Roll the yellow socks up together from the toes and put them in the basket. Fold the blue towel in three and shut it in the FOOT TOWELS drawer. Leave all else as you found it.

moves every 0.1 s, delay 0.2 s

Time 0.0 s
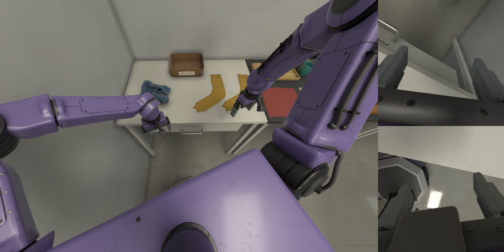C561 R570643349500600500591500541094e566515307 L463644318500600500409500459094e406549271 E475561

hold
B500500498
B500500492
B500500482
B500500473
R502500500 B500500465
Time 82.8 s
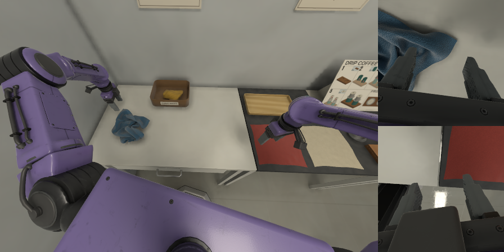C558 R590632310500600500598500522064e620539242 L390650380500600500495500600071e408547314 E517558

hold
hold
hold
L500521497500491500479
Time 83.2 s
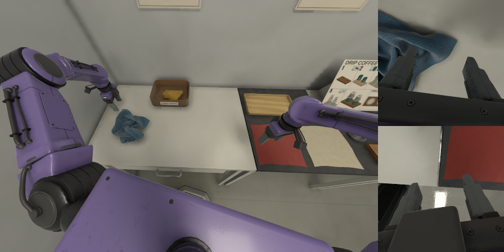C558 R590632310500600500598500522064e619539242 L390650380500600500495500600071e408547313 E517558

L501539495500483499500
L501545495500484499500
L500534498500492500495
L500524499
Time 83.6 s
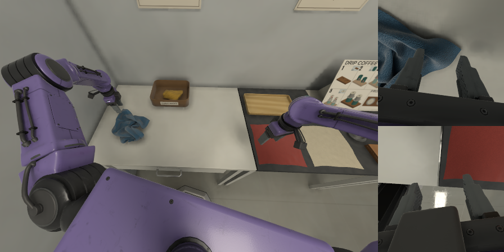C558 R590632310500600500598500522064e619539242 L390659379500600500482500598050e408551315 E517558

L500516499500500500487
L501508498
L501504498500500500490
L500504498500500500490
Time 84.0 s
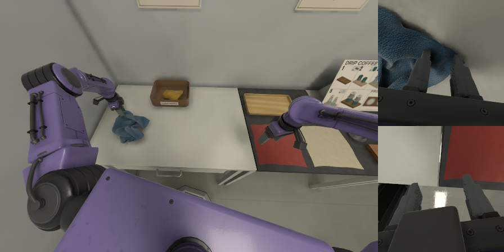C558 R590632310500600500598500522064e619539242 L390668379500600500478500598032e409558318 E517558

L500504499500500500490
L500504499500500499490
L500504499500500499494
L500504498500500499494
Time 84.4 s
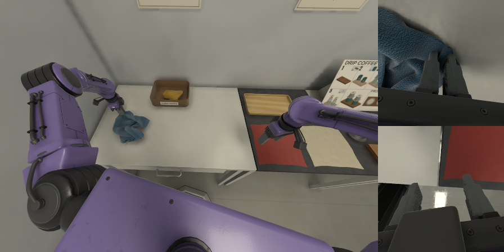C558 R590632311500600500598500522064e619539242 L390668378500600500478500598012e409558318 E517558

L500504498
hold
hold
R499497501504497503500 L506486496500500500500
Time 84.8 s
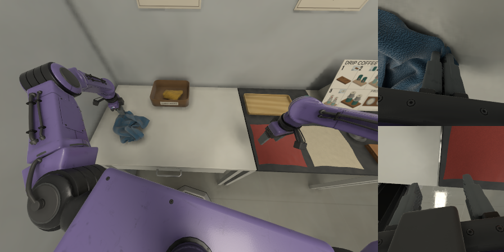C558 R589632310500600500598500522064e619539242 L390668378500600500478500598007e409558318 E517558

R498494502508494506500 L512467495
R498491502510492509500 L517453495500499500500
R499491501510491510500 L520449493500499500490
R499491502511491510500 L526449492
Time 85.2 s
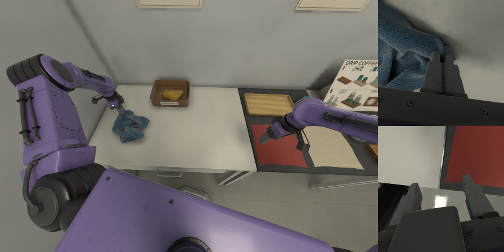C558 R590630310495600506596503527064e622540238 L393661376500600500478500598006e410552315 E517558

R498491504512491510500 L532449491499499500500
R497491504512491510500 L538450490
R498492503512490511500 L544451488499498500500
R498492502512490511500 L547451486
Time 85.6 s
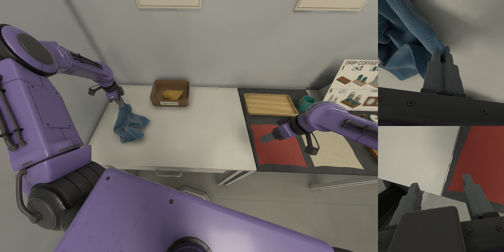C558 R588627312479596520591511541064e628549226 L405640373500600500476500597005e416532309 E517558

R498491502512490511500 L548452486
R498490502512490511500 L550455486499499500500
R497491503512490511500 L551460486499498500500
R497492503512491510500 L554466485
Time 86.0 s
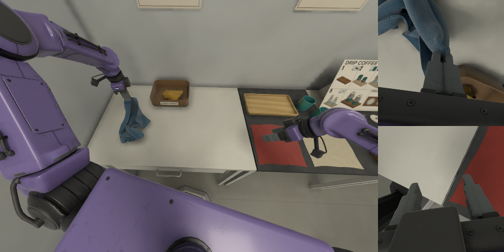C558 R587624313465589529583516553064e630556219 L420624369500600500475500597005e422521303 E517558

R498492503511491510500 L557471484500498499500
R498492502511491510500 L561477483e532483481
R498491502510491509500 L563482482
R498492502510492509500 L564486482499499500500
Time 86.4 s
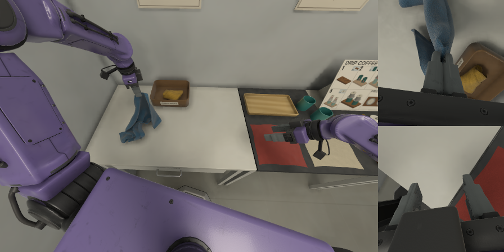C558 R587621314449578537574518565064e632563213 L440612363500600500473500596005e433512294 E517558

R498492503510492509500 L565489482
R498492503511491510500 L566489482499498499500
R498492502511491510500 L566489481
R498492502511491510500 L565489481500499499500
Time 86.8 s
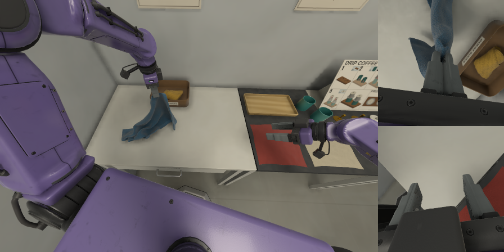C558 R586618315436566540564516575064e632566211 L464607357499600500472500596005e446508288 E517558

R498491502511492509500 L564490482500499500500
R497491502511491509500 L563490483
R497492502510491509500 L562490483
R497491503510491510500 L561491483e519505497
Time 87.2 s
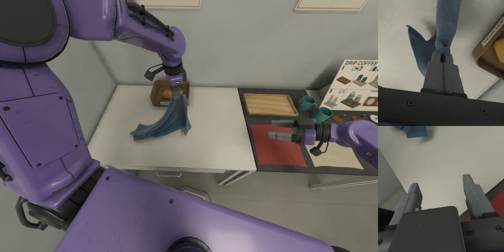C558 R585614316423550540551511585064e632567212 L491603349499600500470500595005e460507283 E517558

R497491503511491510500 L559491483e512506504
R495490503511491510500 L556489485e507507509
R492489503510492509500 L552485486e504507512
R490489504508494507500 L540477489e500505510
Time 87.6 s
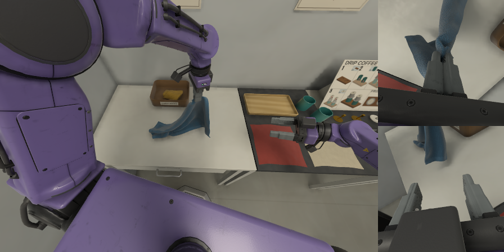C558 R584611317414536537541506591064e632567215 L511600343499600500470500595005e465509282 E517558

R488488505506495505500 L527468493e498501503
R485488506 L511458497
R483487506 L500451500
R481486507 L493445502
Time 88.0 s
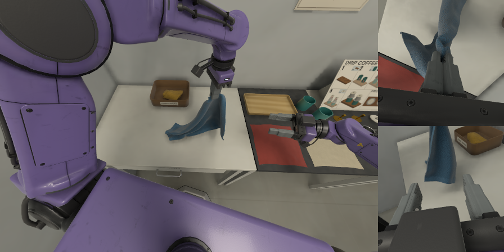C558 R580607318409525532533500594064e632567220 L525590339500600500470500595005e466511285 E517558

R479486507 L490444503
R479486508 L490444503
R480487507 L490446503
R480487507 L490451503
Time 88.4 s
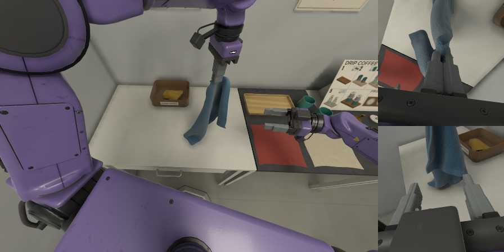C558 R572601321409525532533500594064e632564224 L523567340500600500470500595005e462508283 E517558

R479487507 L490457503
R479487507 L490463503
R479488507 L490467503
R480489506 L491470503
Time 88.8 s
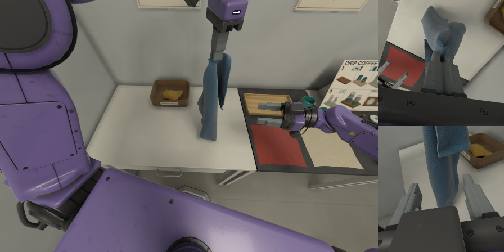C558 R564596324409525532533500594064e631562227 L519550342500600500470500595005e460508283 E517558

R482491506 L491473503
R489494503 L494482502
R495497501
R499499500
